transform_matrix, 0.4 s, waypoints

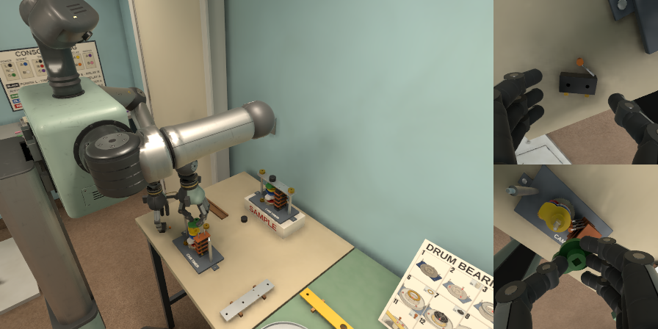R 330 -30 179, 4 -4 -100, 72 -69 6, 18, tips 0 -18 145, 23 14 146, 0 18 148, -23 12 146. L 274 187 49, 1 1 -100, -53 -85 -1, 73, tips 0 46 145, 23 -45 147, 0 -44 147, -23 -44 146. Base. Camera -56 -811 939, 53 66 -53, 78 -62 0
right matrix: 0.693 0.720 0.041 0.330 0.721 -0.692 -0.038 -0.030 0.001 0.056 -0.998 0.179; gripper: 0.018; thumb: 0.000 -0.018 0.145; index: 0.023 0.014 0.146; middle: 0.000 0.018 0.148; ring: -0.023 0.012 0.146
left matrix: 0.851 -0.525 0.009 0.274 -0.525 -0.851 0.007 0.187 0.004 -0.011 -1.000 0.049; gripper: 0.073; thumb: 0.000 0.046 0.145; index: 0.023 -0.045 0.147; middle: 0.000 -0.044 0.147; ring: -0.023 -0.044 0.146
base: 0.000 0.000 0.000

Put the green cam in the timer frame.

right matrix: 0.489 0.871 0.052 0.333 0.873 -0.488 -0.021 0.007 0.007 0.056 -0.998 0.169; gripper: 0.003; thumb: 0.000 -0.015 0.144; middle: 0.000 0.013 0.146; ring: -0.023 0.012 0.145
left matrix: 0.851 -0.524 0.009 0.274 -0.524 -0.851 0.006 0.187 0.004 -0.009 -1.000 0.049; gripper: 0.074; thumb: 0.000 0.047 0.145; middle: 0.000 -0.045 0.147; ring: -0.023 -0.045 0.146
